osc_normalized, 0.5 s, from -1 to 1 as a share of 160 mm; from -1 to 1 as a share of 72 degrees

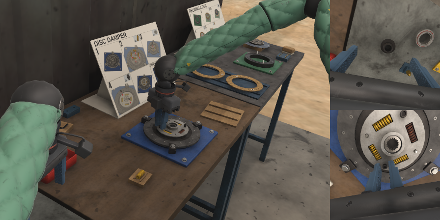R 687 -506 54, 0 0 -100, -89 45 0, 17. L 754 71 176, 0 0 -100, 0 100 0, 110. Camera 406 534 707, 22 -85 -48, -94 -32 12

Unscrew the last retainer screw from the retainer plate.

[0.004, -0.001, -0.004, 0.001, 0.000, -0.165, 0.70, 0.000, -0.002, 0.000, 0.000, 0.000, 0.000, -1.00]
